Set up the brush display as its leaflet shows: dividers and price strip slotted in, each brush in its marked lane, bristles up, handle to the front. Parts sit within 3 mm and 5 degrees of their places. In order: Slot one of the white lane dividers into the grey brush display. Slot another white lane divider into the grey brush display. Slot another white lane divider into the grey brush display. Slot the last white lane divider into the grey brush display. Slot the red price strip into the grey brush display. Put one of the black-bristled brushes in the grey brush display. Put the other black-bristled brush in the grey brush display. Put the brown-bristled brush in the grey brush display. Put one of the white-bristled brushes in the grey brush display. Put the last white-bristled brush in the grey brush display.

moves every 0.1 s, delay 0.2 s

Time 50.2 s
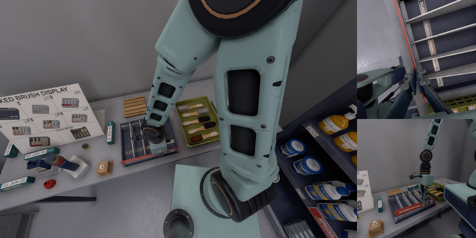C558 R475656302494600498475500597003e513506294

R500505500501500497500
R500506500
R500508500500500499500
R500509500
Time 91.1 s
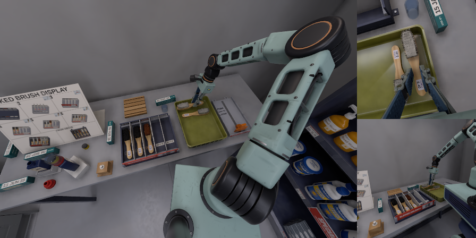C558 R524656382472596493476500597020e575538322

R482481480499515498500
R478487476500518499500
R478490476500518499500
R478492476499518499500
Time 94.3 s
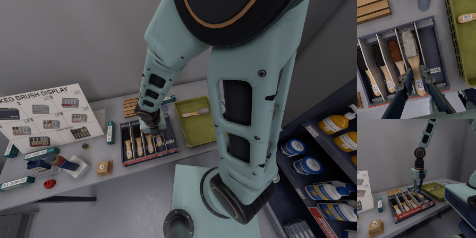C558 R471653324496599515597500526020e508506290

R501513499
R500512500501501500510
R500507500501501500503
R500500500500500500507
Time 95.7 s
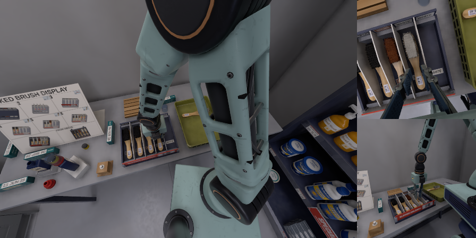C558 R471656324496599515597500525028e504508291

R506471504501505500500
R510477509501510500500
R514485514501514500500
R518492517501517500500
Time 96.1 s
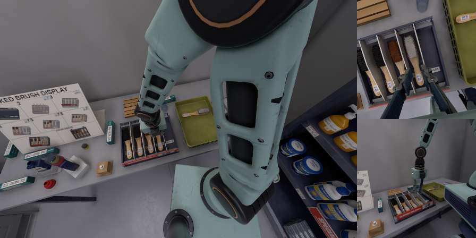C558 R472646325496599517598500520028e514503285

R519496518501519500500
R519498518501519500500
R519499518502519499500
R519500518502518499500
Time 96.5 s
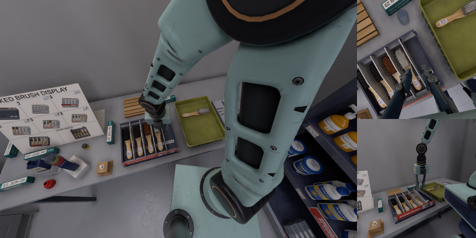C558 R480643332501598518600500494028e516502284

R519500518502518499500
R520501518502519499500
R519501518502519499500
R519502518502518499500
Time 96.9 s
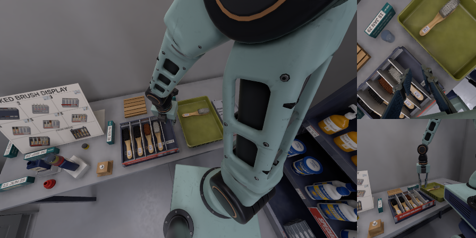C558 R489643340507598519594500467028e515503287

R519502518502518499500
R520502517502519499500
R520502517502519499500
R519503518501518498500
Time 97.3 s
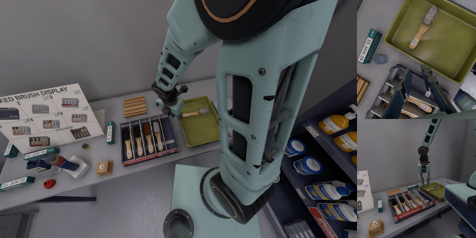C558 R497644348513597519581500442028e513505290

R519503518501518498500
R519504518501519498500
R520504517501519498500
R519505517502518499500
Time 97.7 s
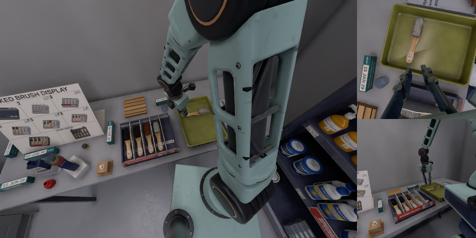C558 R506645355520597515562499421028e511508296

R519507517502518499500
R519509518501518498500e498512521
R518513517500517498500
R516518514501515499500
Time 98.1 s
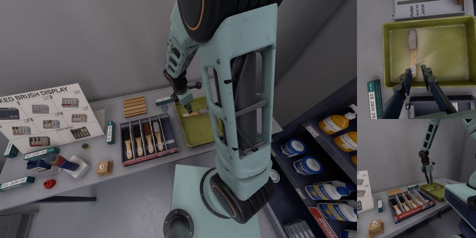C558 R514648363526596510537500407028e510512304

R510523508501510499500
R502524503
R500515501
R500505500
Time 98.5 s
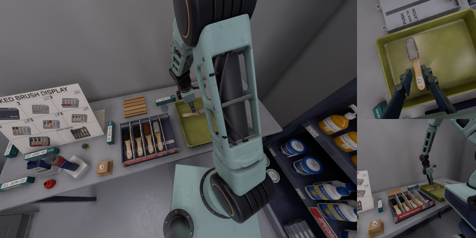C558 R520656367529596505519499402028e507520313

hold
hold
R499507500
R497514499
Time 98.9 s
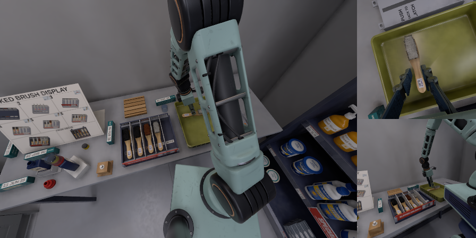C558 R520659368529595505519500402028e506520313

R498516499500500501500
R499513499
R500507500
R500502500
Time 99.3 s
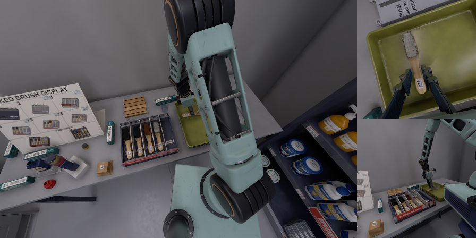C558 R519664367529596505519500402028e505524316

hold
R500500500500500500486
R500500500
hold
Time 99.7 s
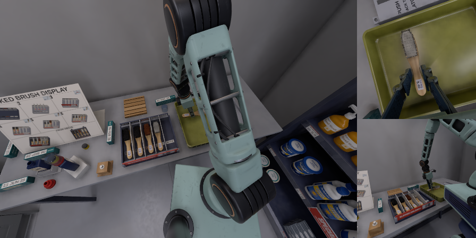C558 R519665367528596505519500402028e504524317

hold
hold
hold
R500485500
R500471500501499500500
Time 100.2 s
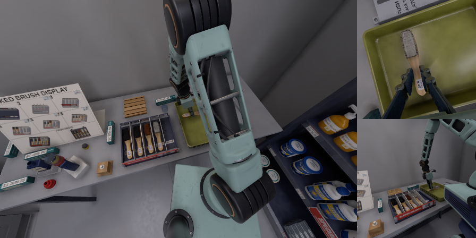C558 R519665367528596505519500402020e505524317

R498463497500497500500
R496465494499494500500
R491472491499489500500
R488482487500484501500
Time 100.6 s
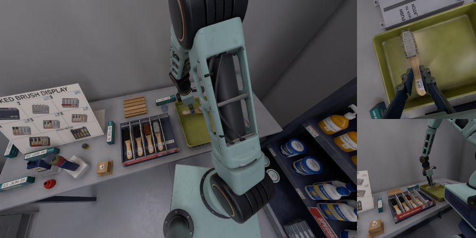C558 R518653367528596507523501403020e509515308

R486488485499482501500
R486491484499481501500
R487493484499481501500
R486494484499481502500
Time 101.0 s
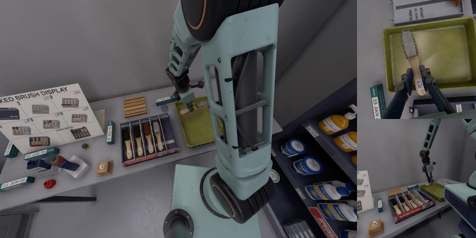C558 R513645361524596513545500411020e512509298

R486495484498482502500
R486495485498482501500
R487495485499482501500
R486496484499481501500
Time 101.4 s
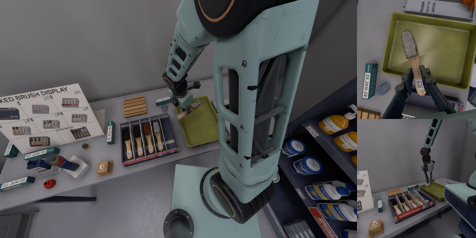C558 R507643354518597517569500427020e515505292

R487497483498481501500
R486497484498482501500
R486497484498482501500
R487497484498481501500
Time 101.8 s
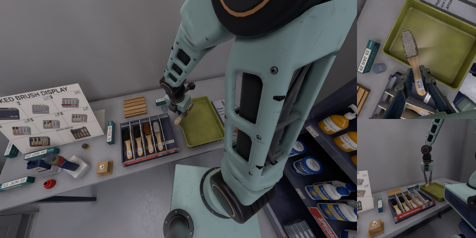C558 R501641347511597520587500450020e518502286

R486497484498481501500
R486498484498482501500
R486499484498482500500
R487500484498481500500
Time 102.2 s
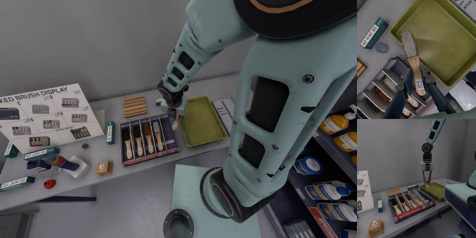C558 R495640340504598520597501476020e521501282

R487500484498481500500
R486502484498481501500
R486506483498482501500
R488510485498483500500
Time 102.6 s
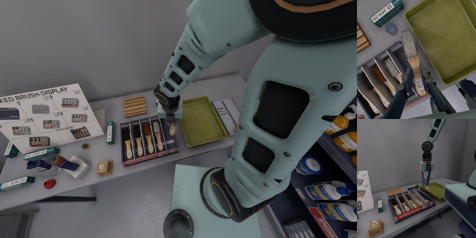C558 R489640333499598518600500504020e522500280

R492517491499489500500
R496522495499495500500
R498515498500498500500
hold
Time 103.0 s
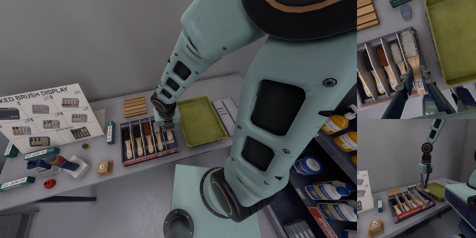C558 R485646328496599515597501525020e519502286

hold
hold
R500500500
hold
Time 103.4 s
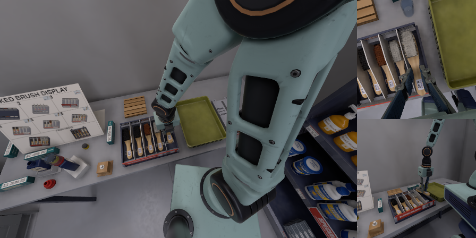C558 R484648327495599515597501526020e518502286

R500506500
R499516500
R499521500
R500518499
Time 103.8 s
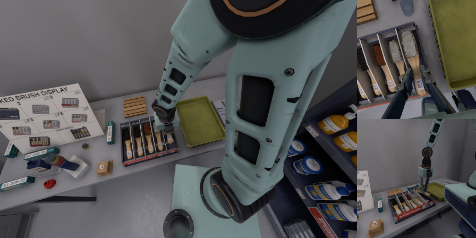C558 R484651327495599515597501526020e515504289

R500514499
R500512500
R500509501500500500510
hold
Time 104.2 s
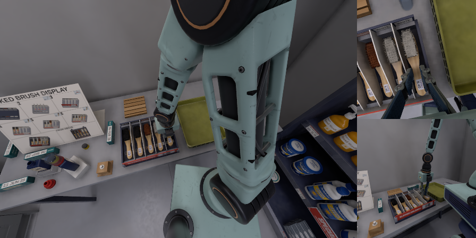C558 R484658327495599515597501526020e508507293

R500498500500500500507
R499492500
R499491500
R501495500
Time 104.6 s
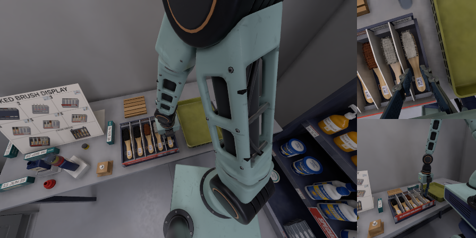C558 R484658327495599515597501526027e509507293

hold
R500500500
hold
hold
hold
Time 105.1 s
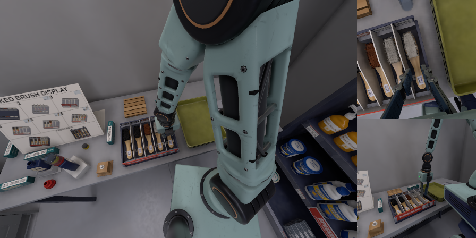C558 R484657327495599515597501525028e510506292

R500489500
R499476500
R497466498499500500500
R492461497498500499540
R483462494496500499540
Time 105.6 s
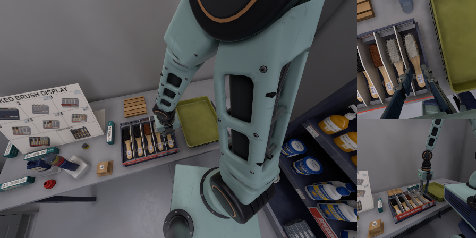C558 R484650327496599515597500525028e518502286

R474466490493500498540
R469470488492500498540
R469473488492500498540
R474478489493500498540
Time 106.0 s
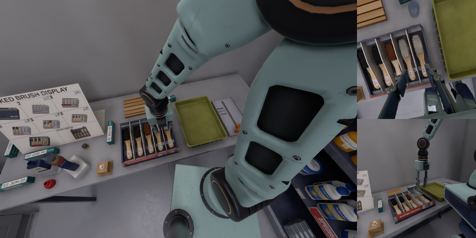C558 R476634324498600508597500525062e522499279

R482485493495500499540
R491493497497500500540
R497498498499500500527
hold
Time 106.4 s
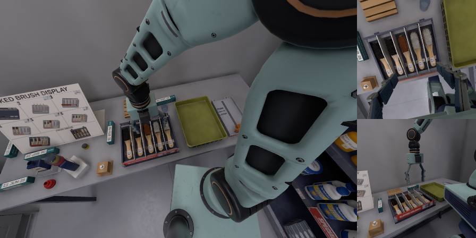C558 R466625321500600500597500525118e520500279

hold
hold
hold
hold
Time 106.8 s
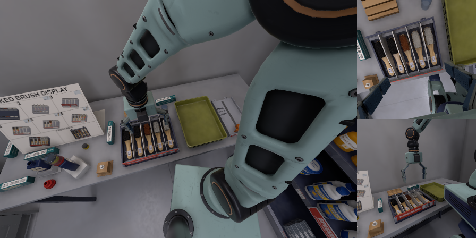C558 R466625320500600500597500525138e520500279

hold
hold
hold
hold
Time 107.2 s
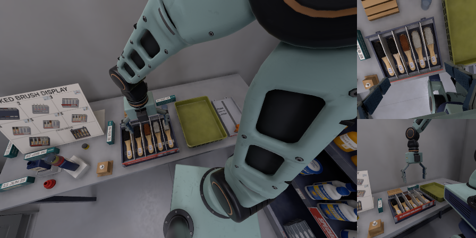C558 R466625320500600500597500525138e520500279

hold
hold
hold
hold
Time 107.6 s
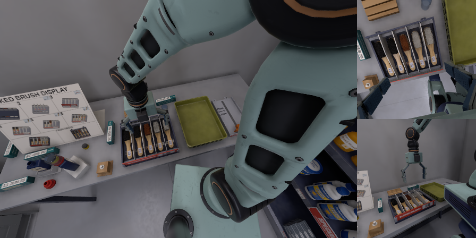C558 R466625320500600500597500525138e520500279

done
